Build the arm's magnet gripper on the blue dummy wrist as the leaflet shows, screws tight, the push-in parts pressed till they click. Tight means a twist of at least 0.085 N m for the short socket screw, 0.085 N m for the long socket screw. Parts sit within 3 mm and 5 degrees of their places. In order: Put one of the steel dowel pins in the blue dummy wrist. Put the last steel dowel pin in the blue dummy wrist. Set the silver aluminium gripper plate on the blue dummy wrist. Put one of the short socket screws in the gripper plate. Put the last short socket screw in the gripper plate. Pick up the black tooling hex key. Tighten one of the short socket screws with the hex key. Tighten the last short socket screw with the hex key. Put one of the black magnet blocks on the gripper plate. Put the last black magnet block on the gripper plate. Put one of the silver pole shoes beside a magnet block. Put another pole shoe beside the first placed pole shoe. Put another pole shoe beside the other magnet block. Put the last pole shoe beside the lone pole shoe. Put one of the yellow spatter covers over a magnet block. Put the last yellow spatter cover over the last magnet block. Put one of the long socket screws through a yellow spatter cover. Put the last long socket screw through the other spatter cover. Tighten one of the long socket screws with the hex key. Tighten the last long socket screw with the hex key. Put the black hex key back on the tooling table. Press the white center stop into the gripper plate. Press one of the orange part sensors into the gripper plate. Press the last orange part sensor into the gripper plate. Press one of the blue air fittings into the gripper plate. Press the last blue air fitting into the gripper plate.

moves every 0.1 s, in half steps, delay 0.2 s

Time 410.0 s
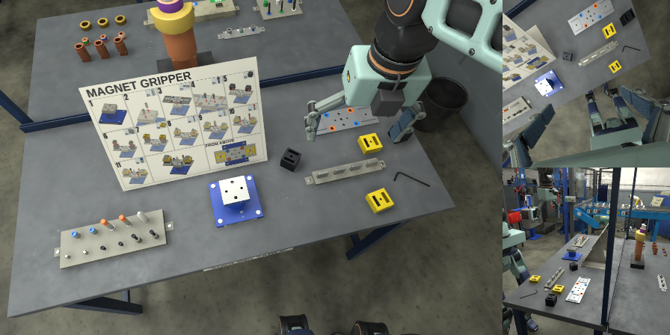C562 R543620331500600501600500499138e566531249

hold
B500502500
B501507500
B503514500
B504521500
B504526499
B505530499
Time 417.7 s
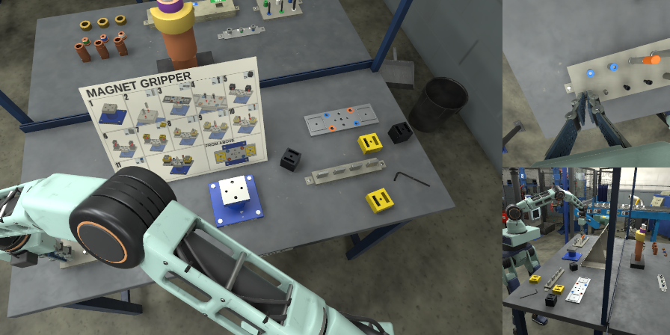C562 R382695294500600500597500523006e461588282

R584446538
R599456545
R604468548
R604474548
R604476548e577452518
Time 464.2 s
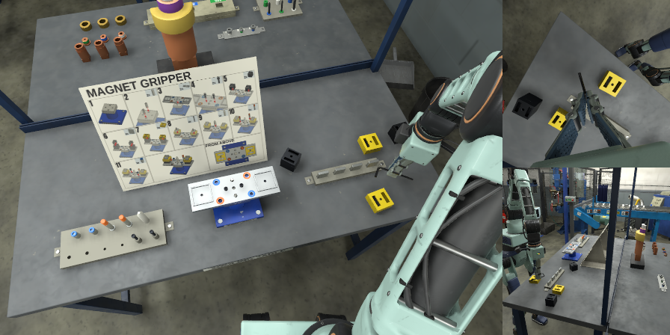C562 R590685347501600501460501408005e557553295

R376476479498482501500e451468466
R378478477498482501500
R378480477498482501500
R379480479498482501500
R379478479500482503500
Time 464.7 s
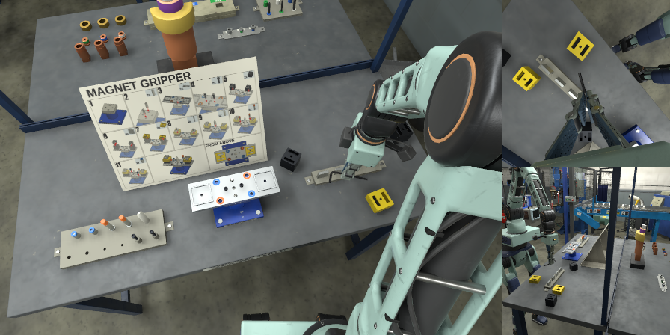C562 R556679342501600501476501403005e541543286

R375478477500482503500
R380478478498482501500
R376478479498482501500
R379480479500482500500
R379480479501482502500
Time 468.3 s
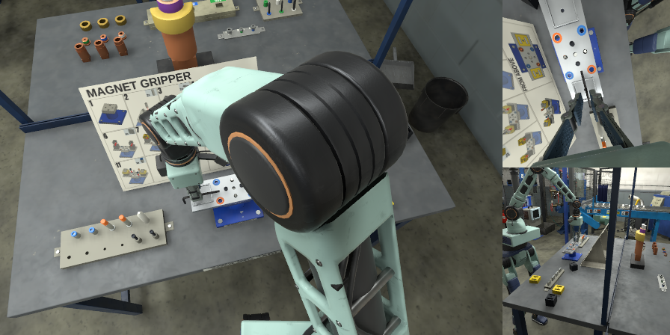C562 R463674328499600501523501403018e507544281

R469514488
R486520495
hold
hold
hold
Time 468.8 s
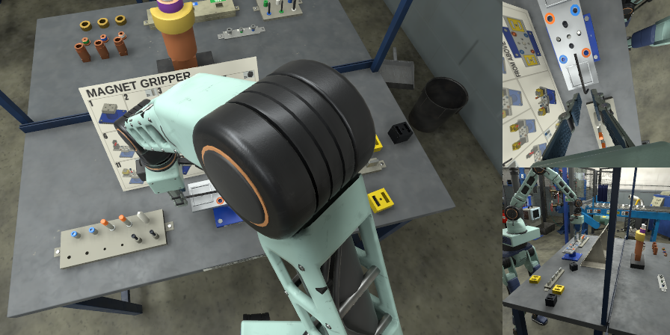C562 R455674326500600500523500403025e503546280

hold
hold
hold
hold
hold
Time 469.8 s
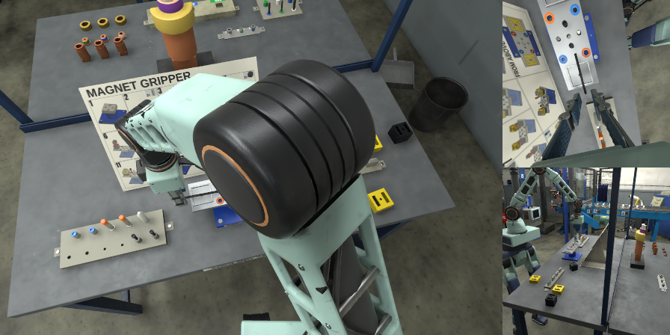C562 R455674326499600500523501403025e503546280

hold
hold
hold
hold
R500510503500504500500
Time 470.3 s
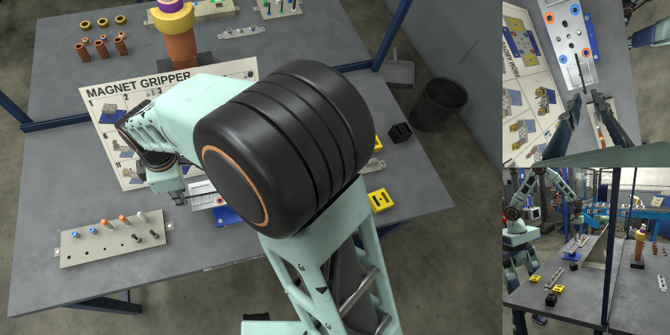C562 R455674326499600500523501403025e503546280

R499522506500506500500
R498526504500506500500
R498524501
R502514499500500500500
hold
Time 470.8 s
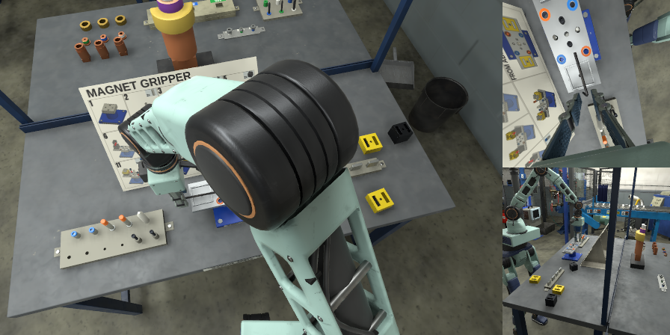C562 R455679326500600500519500402025e501548282

R500500500
R500500500500500500475
hold
hold
hold
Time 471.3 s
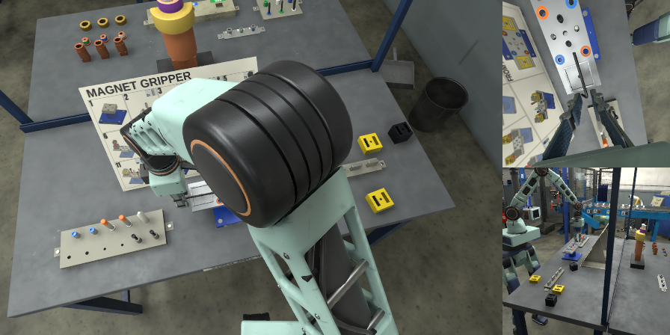C562 R455680326500600500520500402017e500548283

hold
hold
hold
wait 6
R500480500
R504460502500494500500
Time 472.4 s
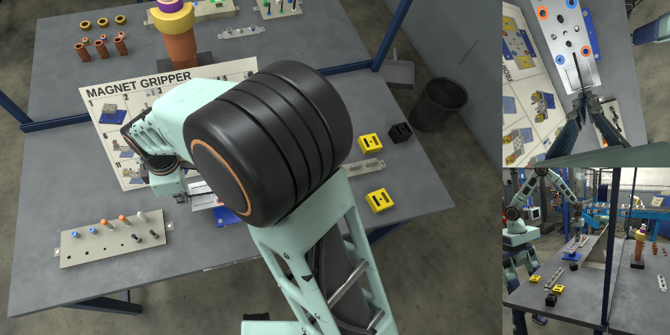C562 R455680326500600500520500402004e500548283

R522450506500472500500
R543454511500446500500
R558464515500428500500
R563474516499418498500
R566482516499416498500
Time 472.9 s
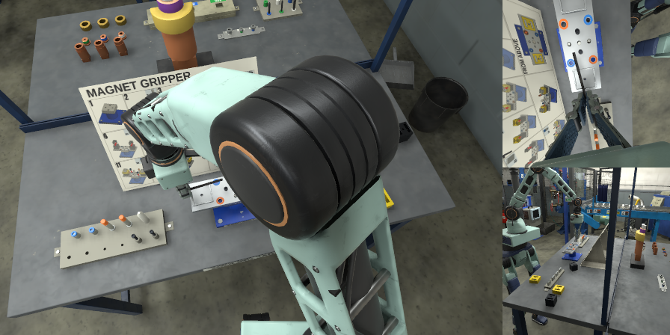C562 R460670327499600501540501409004e507544279

R567486518499414498500
R570490518499412498500
R569494517500414500500
R563502516500418500500e546498506
R558508515499424498500
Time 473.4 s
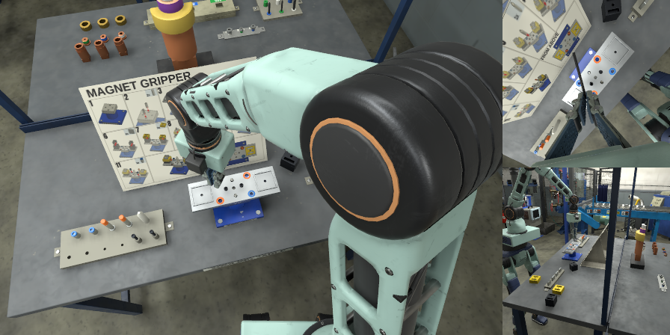C562 R478665332500600501594500466004e521540278

R540520511499450498500
R519526506500474500500
R506518501
R502506499
R500500500502500499500
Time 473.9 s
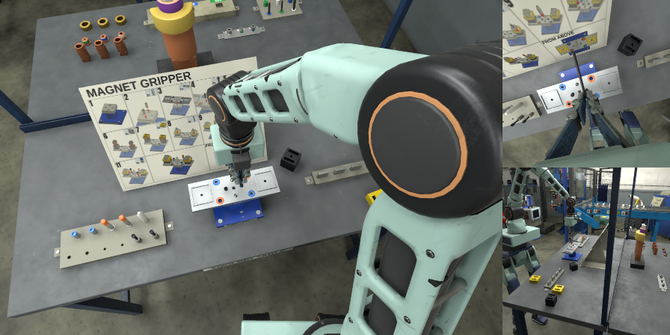C562 R491669335500600500598500522004e529540281

hold
hold
hold
hold
R500506500
R500512500
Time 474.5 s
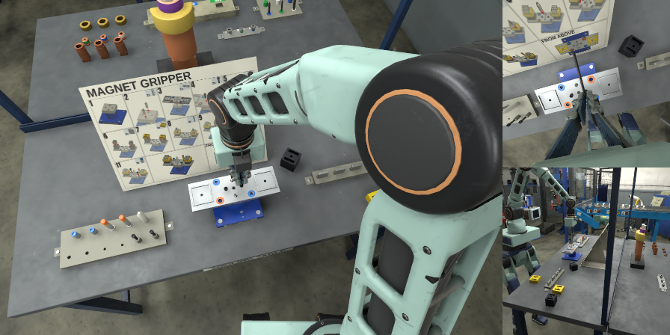C562 R491670335500600501597500523004e529540282

R500514500
R500510500
R500506500
hold
R501500502
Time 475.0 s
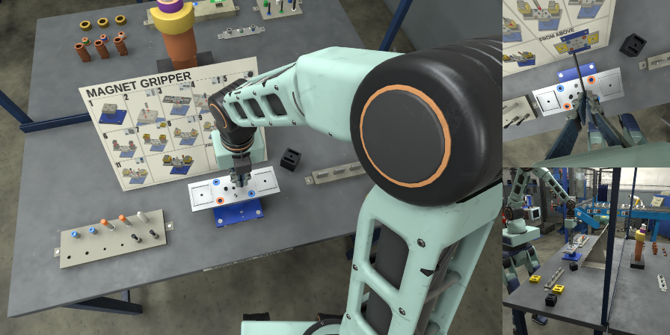C562 R491672334500600500597500523004e529541283

hold
hold
R501500502500500500514
R501500502500500500511
hold
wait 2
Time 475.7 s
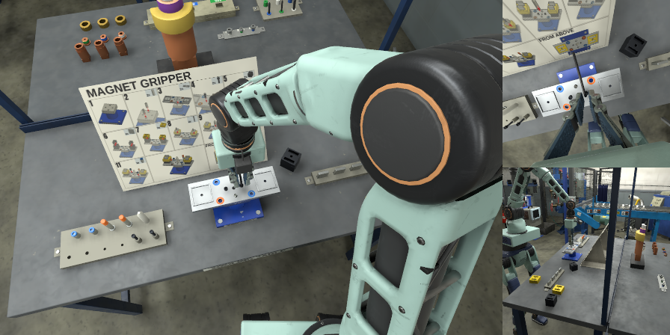C562 R492672335500600500597500523018e529542283

hold
R500484500
R498468501500500500495
R489462508
R476468518500500500484
R457484533
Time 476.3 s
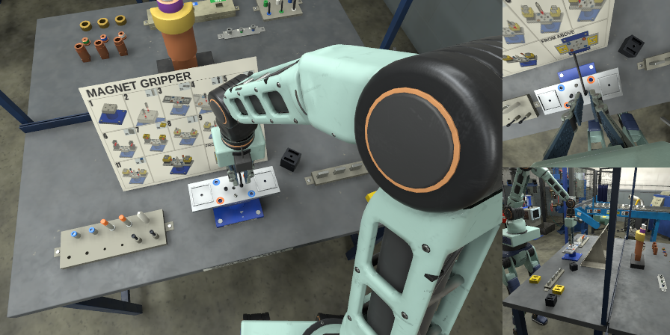C562 R491669335500600500597500523016e529540281

R450502541
R465518530
R485524513
R497514502
R498504501
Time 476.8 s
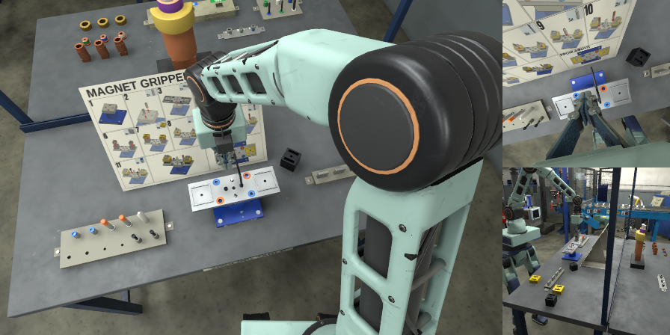C562 R482666343500600500597500523000e525544287

hold
R500500500
hold
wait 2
R500512500
R500522500
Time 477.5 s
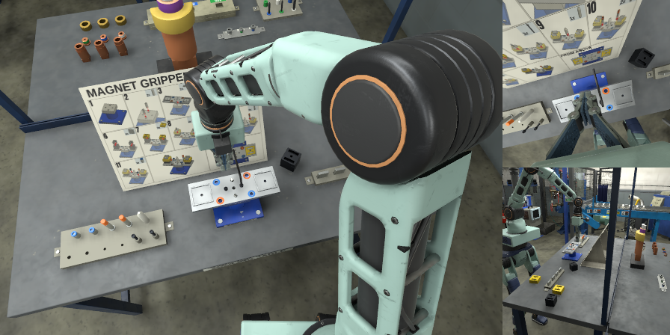C562 R482668343500600500597500523000e525545288

R502526499
R503522500
R514512512
R531504522
R555502522
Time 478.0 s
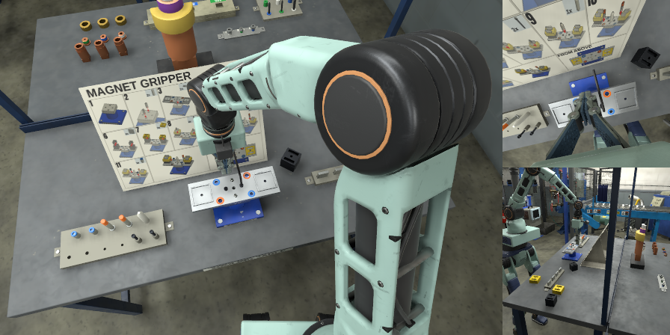C562 R483674344500600500597500523000e524547291

R574500511
R580500481
R574500452
R548500423
R515498408
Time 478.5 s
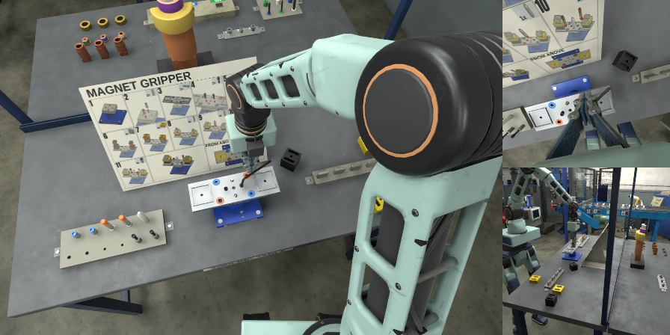C562 R499674343499600500597500523000e531545289

R471498415
R435500431
R414502466
R409502507
R420502546e473530554
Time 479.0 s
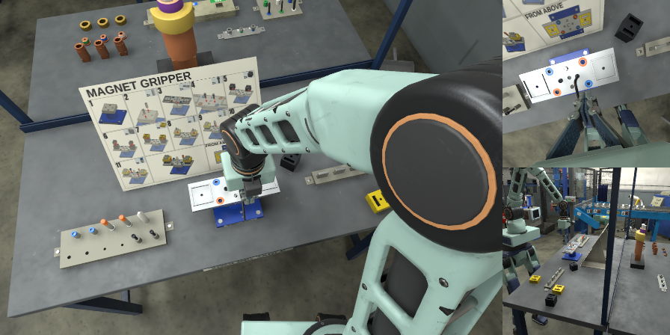C562 R494674323500600501597500523000e530538276

R443500575
R487500591
R524502591
R562500569
R586500537
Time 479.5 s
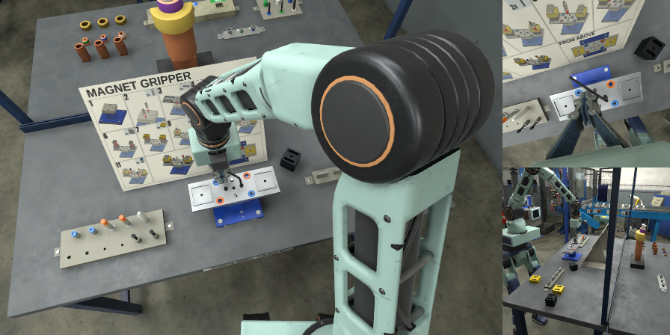C562 R482674342500600500597500523000e524547291

R593500495
R581500459
R552498425
R519500407
R477500413
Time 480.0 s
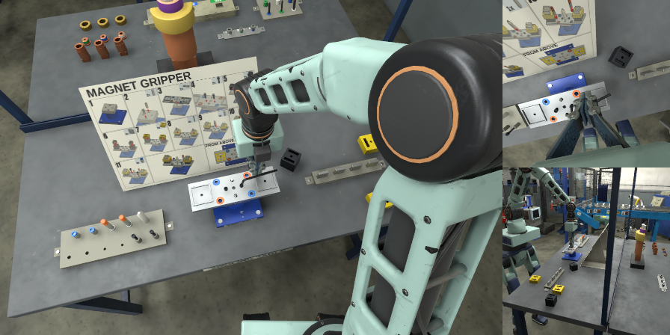C562 R503674337499600501597501523000e534541284

R441500429
R416500462
R406500499
R417502543
R441502572e483536562
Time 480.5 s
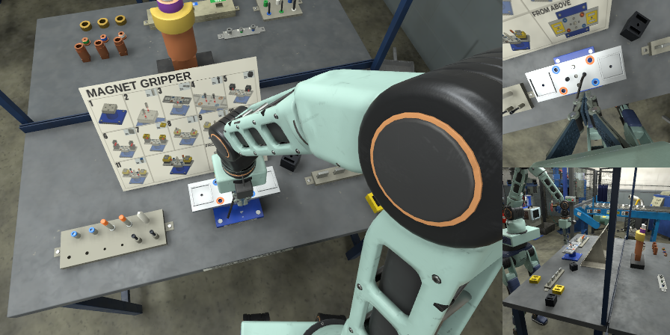C562 R489674323500600501597500523000e528538277

R480502588
R518500593
R558500574
R582500542
R592500500
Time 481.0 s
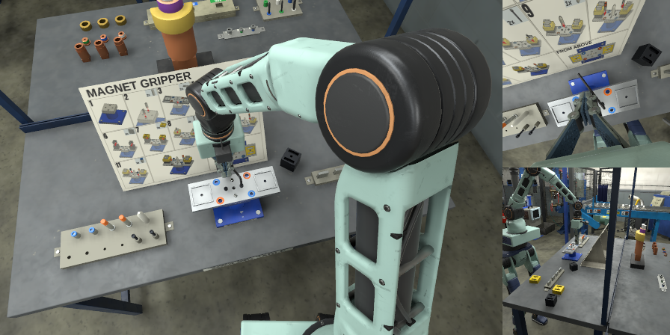C562 R483674344500600500597500523000e525547291

R587500464
R558498431
R524500411
R483500411
R448500424
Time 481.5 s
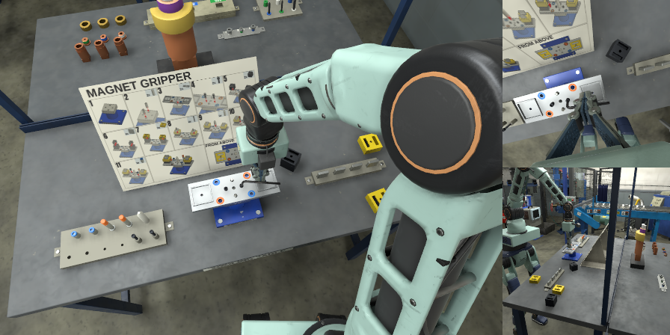C562 R503674335499600501597501523000e534542284

R418500455
R405500492
R413502536
R434502570
R476502586e499536560
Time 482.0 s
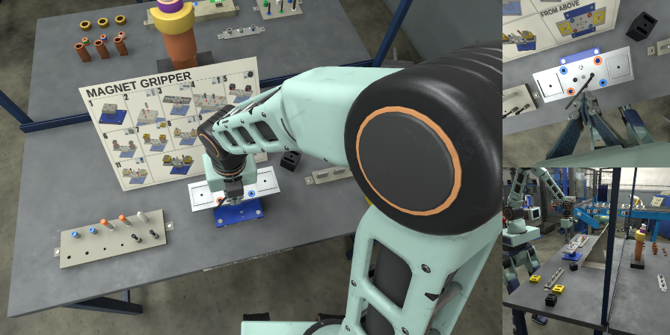C562 R485674324500600501597500523000e526539279

R512500592
R552500576
R581500550
R591500506
R587500470
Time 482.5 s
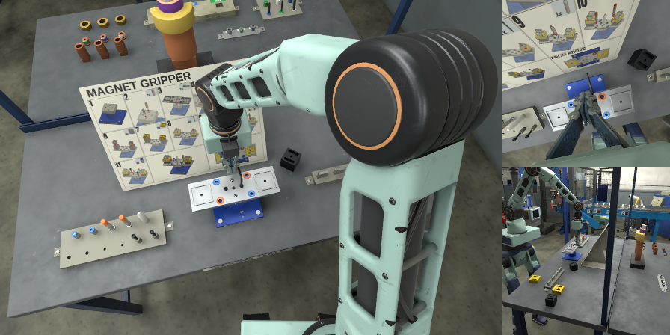C562 R487675346500600500597500523000e527548293

R564500434
R531498413
R489500407
R451500419
R423500452
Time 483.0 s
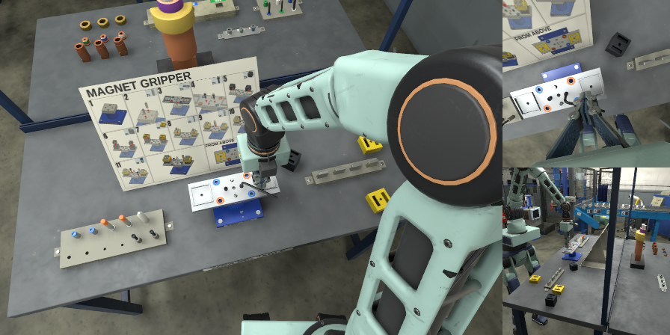C562 R503675331499600501597500522000e534540282

R407500488
R412502529
R431502562
R463502576
R492500575e507530547
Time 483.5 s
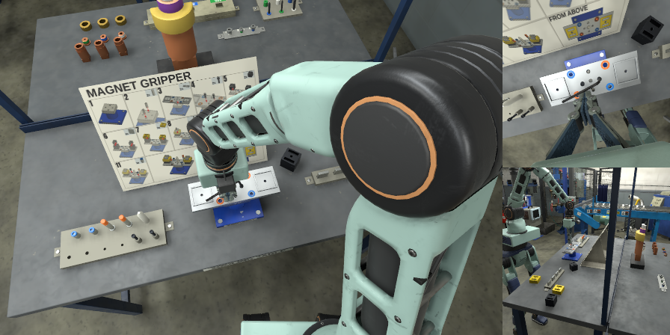C562 R482675328500600501597499523000e525541282

R514500564
R527500547
R528500532
R525500521
R519500513
